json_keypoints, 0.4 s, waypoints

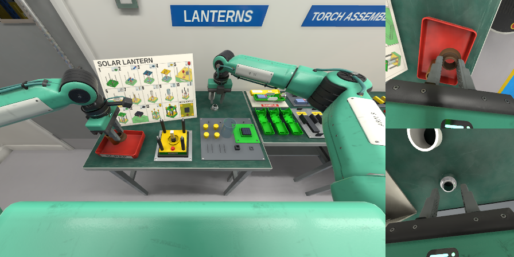R 677 -128 54, 0 0 -100, -1 -100 0, 40. L 417 289 110, 1 0 -100, -100 -1 -1, 27. Base. Head 0 52. Camera 130 1 513, 61 0 -79, 0 -100 0
{"right": {"points": [677.0, -127.6, 174.3, 676.8, -97.6, 54.3, 676.4, -157.8, 54.3]}, "left": {"points": [416.6, 288.8, 229.9, 394.0, 288.7, 109.7, 440.8, 289.2, 110.1]}, "base": [0.0, 0.0, 0.000], "head": [0.001, 0.906]}

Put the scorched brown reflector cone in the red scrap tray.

{"right": {"points": [676.6, -127.5, 174.6, 676.4, -97.4, 54.6, 676.0, -157.7, 54.6]}, "left": {"points": [416.6, 287.8, 222.3, 407.5, 287.9, 102.3, 427.7, 288.2, 102.4]}}
